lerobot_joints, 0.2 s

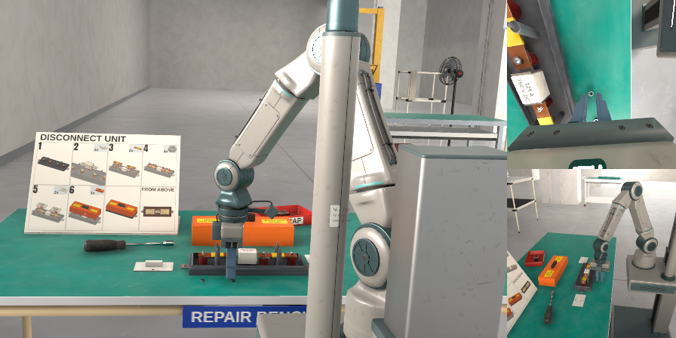R joints -25 20 19 127 -10 35 -34, 350 257 874, -1 0 -100, -100 9 1, 16. Torso joints 469. Base. Camera -860 358 1339, 98 -12 -18, -11 -99 4
{"j1.pos": -24.8, "j2.pos": 20.1, "j3.pos": 18.9, "j4.pos": 126.7, "j5.pos": -10.5, "j6.pos": 34.9, "j7.pos": -33.8, "grip.pos": 14, "t1.pos": 469.0, "forward.pos": 0.0, "left.pos": 0.0, "turn_left.pos": 0.0}

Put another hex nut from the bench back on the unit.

{"j1.pos": -25.2, "j2.pos": 21.1, "j3.pos": 18.5, "j4.pos": 127.0, "j5.pos": -11.2, "j6.pos": 33.5, "j7.pos": -33.2, "grip.pos": 14, "t1.pos": 469.0, "forward.pos": 0.1, "left.pos": 0.0, "turn_left.pos": 0.0}
